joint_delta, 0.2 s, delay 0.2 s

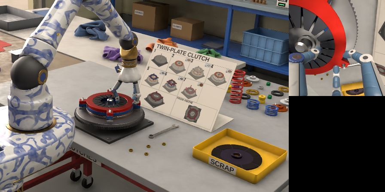R joints -15 41 -15 98 8 40 41, 554 15 101, 3 -8 -100, 73 -68 8, 51, tips 0 -49 146, 22 12 144, -24 12 144. Torso joints 594. Base. Camera -734 -1134 822, 71 60 -37, 66 -75 6

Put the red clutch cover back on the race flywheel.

R500500500502500499500487t500500500i500500500m500500500 B500500500
